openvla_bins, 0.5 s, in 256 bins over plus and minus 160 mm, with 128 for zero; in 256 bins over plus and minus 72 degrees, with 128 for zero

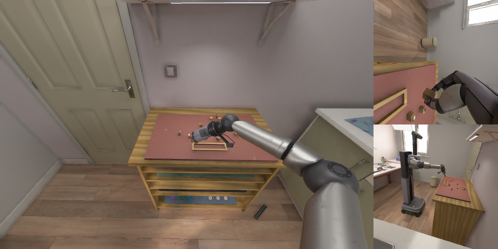R 46 76 646, -19 28 94, -94 22 -26, 5, tips 14 27 104, 13 51 105, 6 37 54, -8 35 49. Base. Head 0 40. Camera 1443, 0 -76 -64

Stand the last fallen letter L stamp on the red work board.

128 128 129 128 128 128 0 126 128 128 128 128 128 128 128 128 128 128 128 216 109 129 128 128
